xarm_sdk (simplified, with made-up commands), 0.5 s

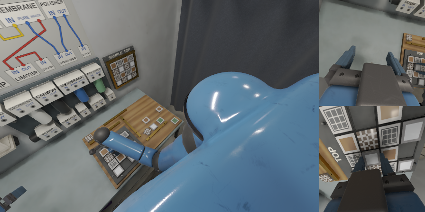R 461 -51 60, 0 0 -100, -100 1 0, 47. L 491 330 269, 60 0 -80, 0 -100 0, 94. Base. Camera 82 -56 820, 43 -46 -77, -73 -68 0
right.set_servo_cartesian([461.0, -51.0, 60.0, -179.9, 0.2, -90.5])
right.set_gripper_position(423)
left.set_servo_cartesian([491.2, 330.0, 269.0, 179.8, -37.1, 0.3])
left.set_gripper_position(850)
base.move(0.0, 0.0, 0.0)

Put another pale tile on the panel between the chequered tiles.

right.set_servo_cartesian([461.0, -49.5, 56.2, -179.8, 0.3, -90.4])
right.set_gripper_position(335)
left.set_servo_cartesian([491.2, 329.9, 269.1, 179.8, -37.1, 0.3])
base.move(0.1, 0.2, 0.0)
